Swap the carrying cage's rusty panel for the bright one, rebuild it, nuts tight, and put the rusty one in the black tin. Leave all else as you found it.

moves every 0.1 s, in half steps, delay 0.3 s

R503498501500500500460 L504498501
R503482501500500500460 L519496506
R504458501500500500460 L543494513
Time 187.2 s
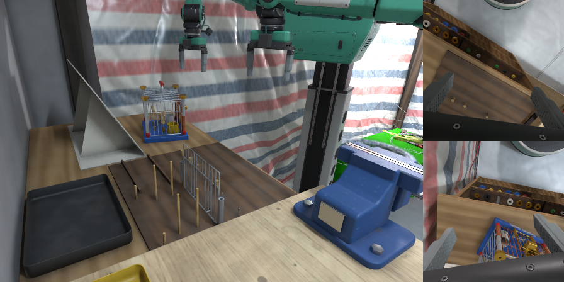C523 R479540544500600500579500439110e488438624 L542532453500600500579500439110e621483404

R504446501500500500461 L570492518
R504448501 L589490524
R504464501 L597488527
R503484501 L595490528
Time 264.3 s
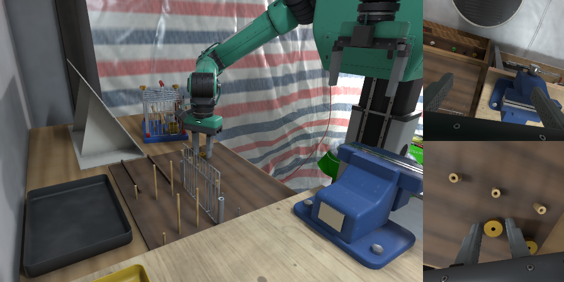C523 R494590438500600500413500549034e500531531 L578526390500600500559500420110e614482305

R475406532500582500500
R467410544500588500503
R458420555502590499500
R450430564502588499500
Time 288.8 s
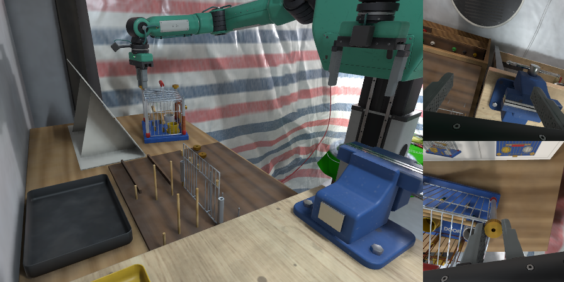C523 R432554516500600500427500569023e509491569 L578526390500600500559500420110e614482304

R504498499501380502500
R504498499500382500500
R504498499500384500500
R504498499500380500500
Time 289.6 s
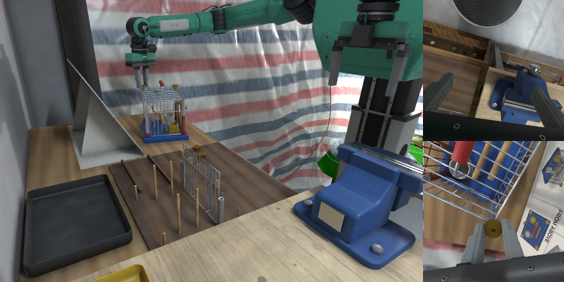C523 R432553516500600500449500414023e508490569 L578526390500600500559500420110e614482304

R504498501500432500500
R504498501500474500500
hold
hold
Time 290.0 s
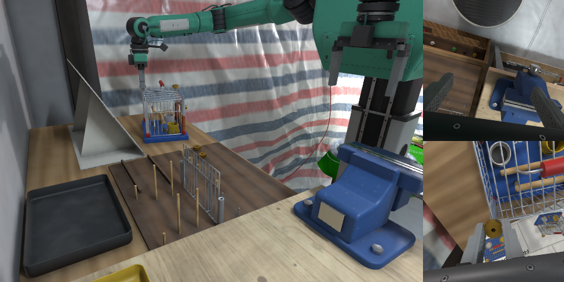C523 R432553516500600500532500405023e508489569 L578526390500600500559500420110e614482304

R504498501500550500510
R504498499500598500509
R504496499500616500500
R503496501500616500500
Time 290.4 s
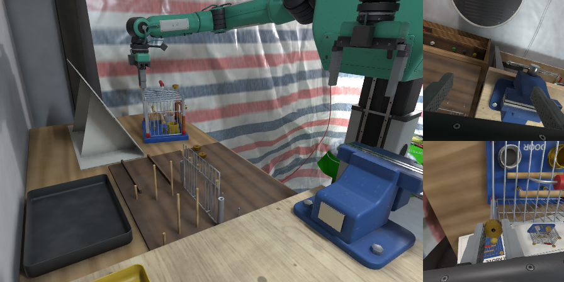C523 R432553516500600500543500410023e508489569 L578526390500600500559500420110e614482305

R503498501500616500500
R502498499498614501500
R504496499498616501500
R504496499500616500500
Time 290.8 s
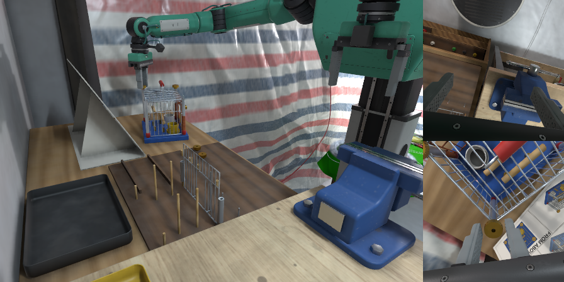C523 R432553516500600500465500406032e508490569 L578526390500600500559500420110e614482305

R504496499500616500500
R502498499500614500500
R503498501500616500500
R504498501500616500500
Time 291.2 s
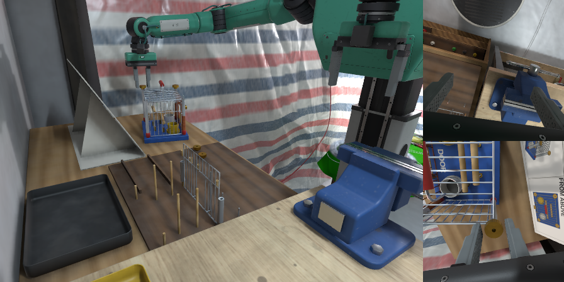C523 R432553516500600500406500467032e509490569 L578526390500600500559500420110e614482305

R504496501500616500500
R502496499500616500500
R502496499501616502500
R504498501501616502500
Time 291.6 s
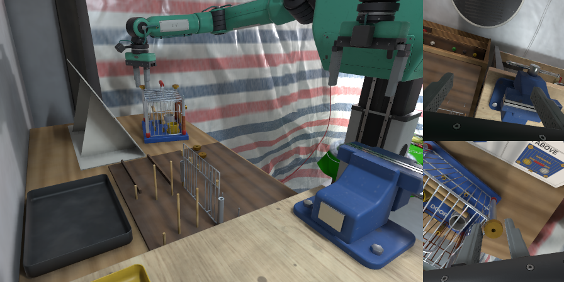C523 R432554516500600500414500551032e509491569 L578526390500600500559500420110e614482304

R504498501500616500500
R504498501500608500500
R502498499500566500500
R502496499500524500500
